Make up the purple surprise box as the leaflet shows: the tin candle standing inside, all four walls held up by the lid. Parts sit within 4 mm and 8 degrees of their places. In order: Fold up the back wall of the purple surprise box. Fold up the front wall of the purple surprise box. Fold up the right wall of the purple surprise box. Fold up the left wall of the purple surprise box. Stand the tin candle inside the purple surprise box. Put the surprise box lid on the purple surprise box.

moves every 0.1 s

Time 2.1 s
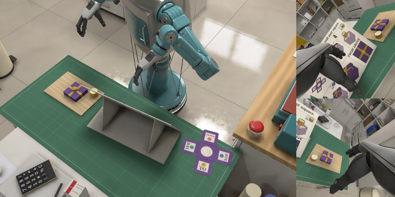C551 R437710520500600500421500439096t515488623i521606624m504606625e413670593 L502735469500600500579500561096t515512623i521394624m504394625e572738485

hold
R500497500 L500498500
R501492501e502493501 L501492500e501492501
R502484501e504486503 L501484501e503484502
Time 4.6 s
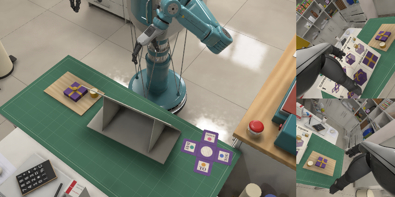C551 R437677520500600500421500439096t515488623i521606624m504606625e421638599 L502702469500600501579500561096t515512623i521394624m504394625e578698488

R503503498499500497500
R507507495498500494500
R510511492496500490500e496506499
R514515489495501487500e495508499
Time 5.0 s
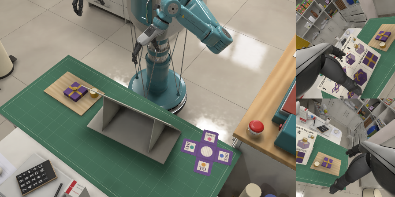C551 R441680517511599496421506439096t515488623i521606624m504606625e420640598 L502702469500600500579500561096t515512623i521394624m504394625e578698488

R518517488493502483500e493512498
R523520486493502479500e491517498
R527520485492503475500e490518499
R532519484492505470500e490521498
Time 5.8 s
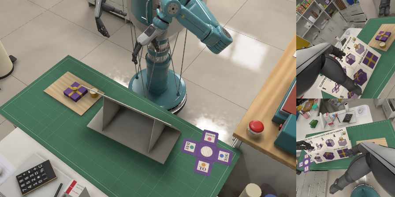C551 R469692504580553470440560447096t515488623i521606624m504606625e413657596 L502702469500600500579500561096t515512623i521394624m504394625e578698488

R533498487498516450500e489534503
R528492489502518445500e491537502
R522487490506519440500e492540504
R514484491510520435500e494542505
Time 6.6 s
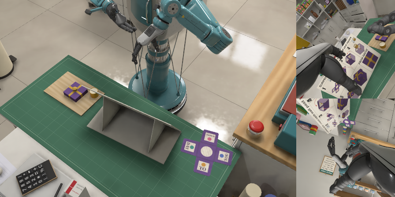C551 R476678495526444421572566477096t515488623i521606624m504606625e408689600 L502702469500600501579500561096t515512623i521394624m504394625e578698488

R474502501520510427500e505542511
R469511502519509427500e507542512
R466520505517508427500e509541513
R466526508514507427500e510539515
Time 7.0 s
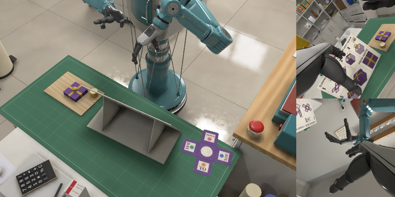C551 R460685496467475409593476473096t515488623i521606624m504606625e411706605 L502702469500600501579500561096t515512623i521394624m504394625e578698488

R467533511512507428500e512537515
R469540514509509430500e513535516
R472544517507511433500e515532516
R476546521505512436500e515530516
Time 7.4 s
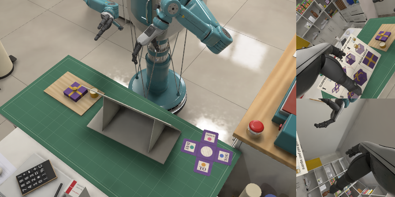C551 R447704502458531414528415456096t515488623i521606624m504606625e416720611 L502702469500600501579500561096t515512623i521394624m504394625e578698488

R479547524503514440500e516527517
R483548526501516445500e516525516
R486547527500518450500e516522515
R490545529500519454500e516520514
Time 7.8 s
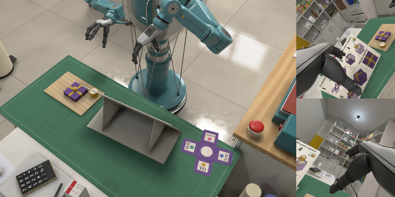C551 R441725514476560424450425456096t515488623i521606624m504606625e422731619 L502702469500600501579500561096t515512623i521394624m504394625e578698488

R493541530500520459500e515518514
R496538530500519465500e514515513
R498534528500519470500e513513512
R500530526500518474500e512511510
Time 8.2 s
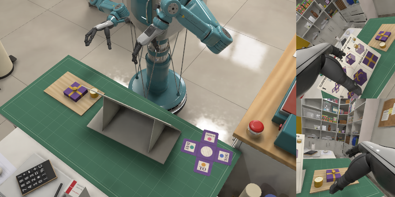C551 R440741526489569429411461476096t515488623i521606624m504606625e428737625 L502702469500600500579500561096t515512623i521394624m504394625e578698488

R501526524500516478500e511509509
R501521522501514483500e509508508
R501516518501511487500e507506506
R502512513501509490500e505504504
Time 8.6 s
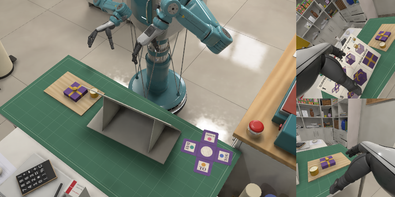C551 R440750535493572431402484493096t515488623i521606624m504606625e431741629 L502702469500600501579500561096t515512623i521394624m504394625e578698488

R501508508500506494500e503502502
R501504504500503497500
hold
hold
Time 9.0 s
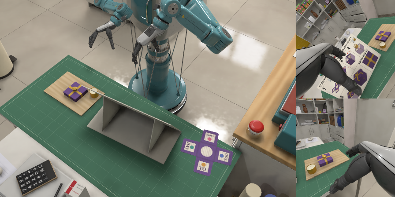C551 R441751537493572431401488497096t515488623i521606624m504606625e432741630 L502702469500600501579500561096t515512623i521394624m504394625e578698488

L488507509501501499500
L476514518502502499500
L470518523503503498500e493479490
L470519524504503498500e479497488
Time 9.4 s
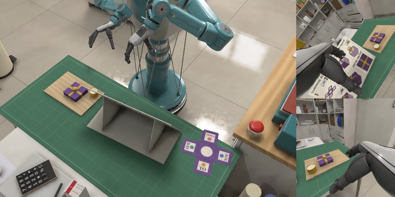C551 R441751537493572431401488497096t515488623i521606624m504606625e432741629 L494707475502600503580497559096t515512623i521394624m504394625e577691485

L467520525504503499500e466514488
L463522528504503499500e455526490
L461523530504504498500
L461523531504504498500
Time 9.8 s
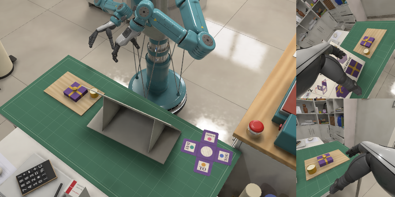C551 R441751537493572431401488497096t515488623i521606624m504606625e432741629 L477717488506599509583490554096t515512623i521394624m504394625e560700481

L462523530504504499500
L463523530504503499500
L463523530504503498500
L462523530504504498500
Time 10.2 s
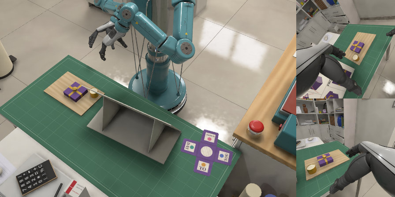C551 R441751537493572431401488497096t515488623i521606624m504606625e432741629 L461727501509598515585484550096t515512623i521394624m504394625e540710483

L463523530504504498500
L463523530504504498500
L463523531504503499500
L463524531505503499500
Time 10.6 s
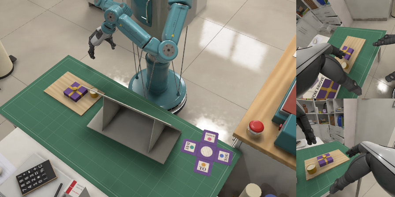C551 R441751537493572431401488497096t515488623i521606624m504606625e432741629 L445736513513597520587479544096t515512623i521394624m504394625e523717489

L466523530504503499500
L469520527503503499500
L475516523503503499500
L482513517503502499500
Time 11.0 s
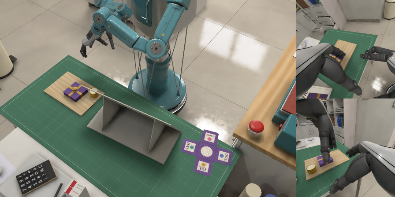C551 R441751537493572431401488497096t515488623i521606624m504606625e432741629 L433744524517595525589474539096t515512623i521394624m504394625e511720497

L489508511
hold
hold
hold
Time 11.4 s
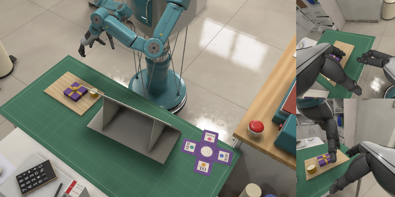C551 R441751537493572431401488497096t515488623i521606624m504606625e432741629 L432746526517595525589474538096t515512623i521394624m504394625e509721499

B500500501
B501503506
B503508515
B506514525
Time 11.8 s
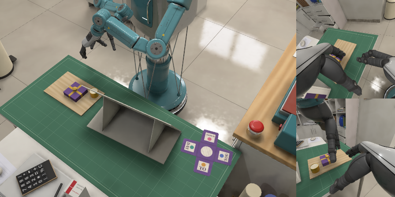C551 R443751532495572431401488494096t515488623i521606624m504606625e432741626 L435746521516595526587474541096t515512623i521394624m504394625e512721497

B508519535
B509524544
B510529552
B511533559
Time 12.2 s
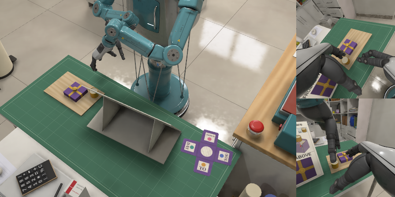C551 R459751511505572431403488480096t515488623i521606624m504606625e434741605 L452746499512595528581474553096t515512623i521394624m504394625e529721487

B512536565
B513538571
B514541575
B515543578
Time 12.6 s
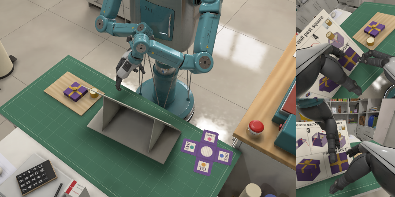C551 R488751484520572434409488459096t515488623i521606624m504606625e443741571 L484746470506595530567474570096t515512623i521394624m504394625e561721476

B515544579
B514543580
B514543579
B514542576
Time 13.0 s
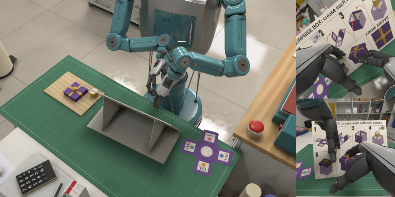C551 R526751462535572441422488439096t515488623i521606624m504606625e462741535 L525746448498595530548474584096t515512623i521394624m504394625e599721472

B514540572
B513537568
B511533562
B510529555
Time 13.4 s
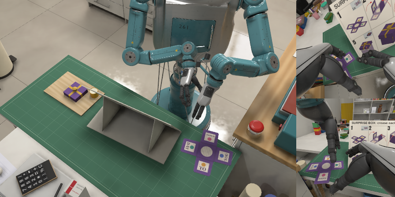C551 R562751451546572449436488424096t515488623i521606624m504606625e484741509 L563746437492595529531474592096t515512623i521394624m504394625e632721476

B509525547
B508521538
B506516528
B504510519
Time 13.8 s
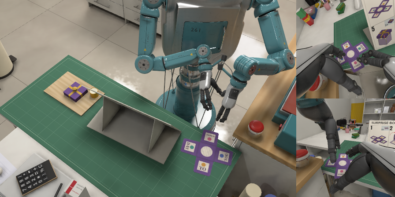C551 R581751449551573454444488418096t515488623i521606624m504606625e500741497 L584746435489595528521474594096t515512623i521394624m504394625e650721481

B502504509
B506500500
B518495494
B533491489
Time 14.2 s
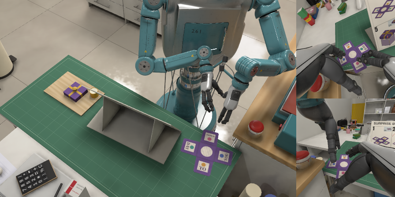C551 R580751444551572454444487418096t515488623i521606624m504606625e501741492 L583745430489595528521475594096t515512623i521394624m504394625e651721478

B545488485
B552487482
B553486481
B549487483
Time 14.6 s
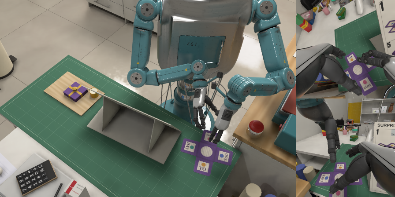C551 R569751420549572451440488421096t515488623i521606624m504606625e493741475 L572746406491595529526474593096t515512623i521394624m504394625e643721453

B540490486
B527493491
B511497496
hold
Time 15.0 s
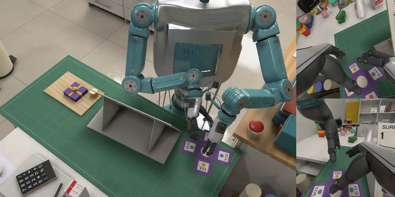C551 R564752410548572450438488423096t515488623i521606624m504606625e487741464 L566746396492595529528474592096t515512623i521394624m504394625e637721437

hold
hold
hold
hold
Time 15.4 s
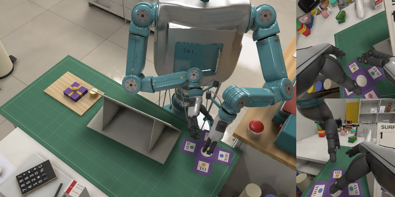C551 R564751411548572450438488423096t515488623i521606624m504606625e488741465 L566746397491595529528474592096t515512623i521394624m504394625e637721438

hold
R501512501500498501500 L500513499500499500500
R502525502500497502500 L500527497
R502534503500496502500 L500538497500498500500
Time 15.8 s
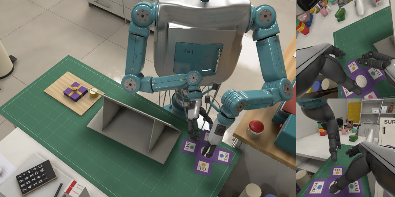C551 R565758411548573452440487421096t515488623i521606624m504606625e487742466 L566753396491595529527474593096t515512623i521394624m504394625e637723440

R503537503501495502500e492502506 L500540497500498501500
R503539503501494503500e493501504 L500543498500498501500
R502539502500495503500e495501505 L500543497500498501500
R502536503500495502500e497502506 L500540498499498500500
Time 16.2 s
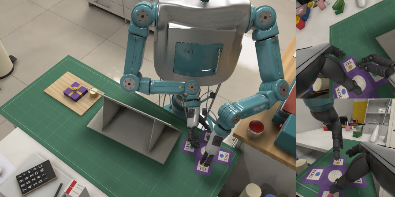C551 R566774413549575456447485417096t515488623i521606624m504606625e484743469 L566771395489595529525474593096t515512623i521394624m504394625e637729445

R501532502501495502500e498502504 L500535499499498500500
R500525501e500501503 L499527499
R500520500500498501500 L500521499500499501500
R501516500 L500516500
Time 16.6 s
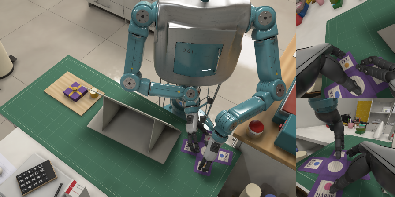C551 R566784413549576458451484414096t515488623i521606624m504606625e484743470 L566781395489595529523474594096t515512623i521394624m504394625e636732448

R500514500 L500515500
R499508498500501500500 L498509497499501500500
R498505494501503500500 L497505494500502499500
R498504486500506501500t497501500 L494504488501505500500m500496500
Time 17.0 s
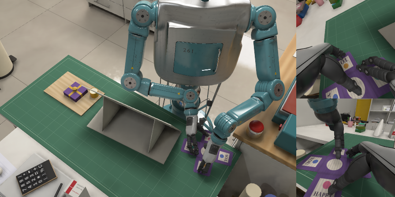C551 R566787412549576458449486415096t518485622i521606624m504606625e485744471 L565784393489596527525476594096t515512623i521394624m504399625e634732448

R497503479499508501500t496503501 L491504481502508500500m501493500
R495503475499510501500t495505502e515499491 L489504476502510500500m501492500
R493503472499511501500t495507502 L487504474501511500500m500490500
R494502472499512501500t494508502 L487504474501511500500m500488499
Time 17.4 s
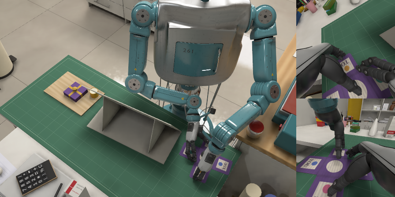C551 R564787401543576452438486423096t518483621i521606624m504606625e490743468 L560784383493596528538476590096t515512623i521394624m504400626e627728442

R494502474499511502500t494509503 L489504475502510499500m500487499
R495502478499509502500t494509503 L491504480502508499500m500486499
R495503482500507502500t494509503 L493504485501506500500m500486498
R497503488499505501500t494509502 L496505491501504500500m499486498
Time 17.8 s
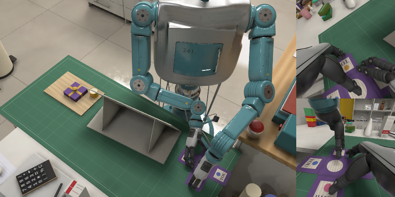C551 R562787393537576447430486430096t516487623i521606624m504606625e496743466 L557784375496596529547476585096t515512623i521394624m505396626e618722436

R498503493499503502500t494509502 L498504495m499486498
R498498496 L499499498502501499500m499487498
R498494498t493506501 L499494497m499490498
R501492502e499498497 L493492489m499495498
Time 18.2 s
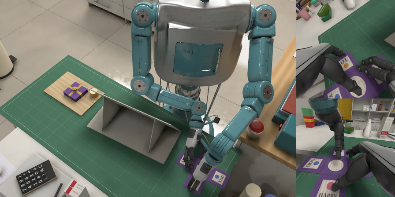C551 R562785392535577447429485431096t511494624i521606624m504606625e497743465 L556782373497595530548475584096t515512623i521394624m504383624e616721435

R504493506t498500500 L487493482m500505501
Rt503495499 L489496486m500509502e476480491
R501500502t505494499 Lm500509502
hold
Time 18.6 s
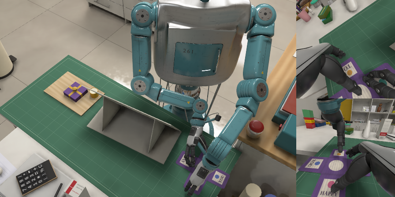C551 R563784394535577446429484432096t514490623i521606624m504606625e498742464 L553781369497595531548474584096t515512623i521394624m504392625e607714432

hold
Rt501499500
R500500500
R500501500 L500502500
R497507502500499500500 L501507501500498500500
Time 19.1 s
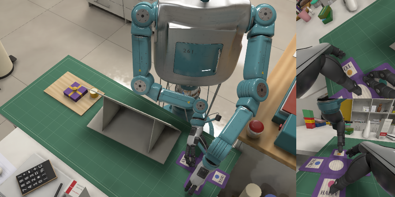C551 R563784394535577446429484432096t515488623i521606624m504606625e498742465 L553781369497595530548475584096t515512623i521394624m504393626e607714432

R495513503501498500500 L503512502499497499500
R495511502 L506510507499497499500e514506501
R497505499t499500500 L508503510
R498504498500500500500t496500500 L507500509
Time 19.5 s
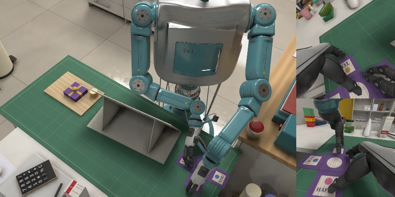C551 R561787395537577447430485430096t519487623i521606624m504606625e496743466 L555784371497596529545476586096t515512623i521394624m504392625e612717433

L504496505m500502500
R499503500t495502500 L502487503
Rt494503501 L503479504m500504500
L505475507m500505501
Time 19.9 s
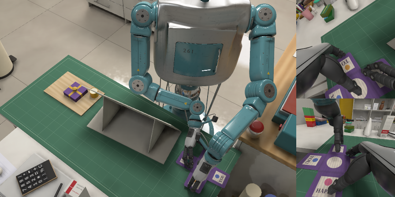C551 R561787394538576448430486430096t518486622i521606624m504606625e495743466 L556779373497596529545476586096t515512623i521394624m504390624e618717433

Rt493504501 L508474512m500506501
L511476518m500508502
Rt493504501 L514479523
Rt492504501 L516486527502500500500m500507501
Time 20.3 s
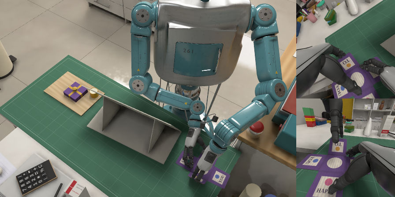C551 R561787394538576448430486430096t517486623i521606624m504606625e495743466 L560768380497596528545476586096t515512623i521394624m504391625e629717434

L518493529m500508501
Rt492505501 L518502529503500501500
L517508526m500503501
Rt492505501 L513517521
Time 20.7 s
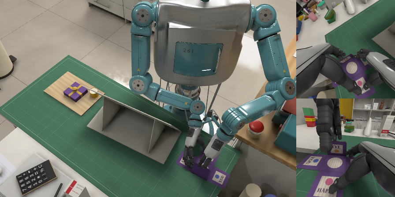C551 R562787395538576448430487430096t517488623i521603625m504606625e496743466 L567767391495596529545476586096t515512623i521394624m504398625e640721439

L510524516502501500500m500498501
Rt491502500i501507498 L506530511m499497501
Rt491502500 L502529505m499497500
Ri500501500 L499527499
